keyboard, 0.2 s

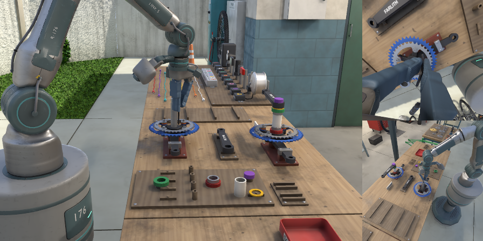R -12 368 1252, -4 100 4, -70 0 -71, 4. Base. Camera 513, 0 32 95, 100 0 0

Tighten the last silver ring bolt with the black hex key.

> a22 f2 w1 e18 x4
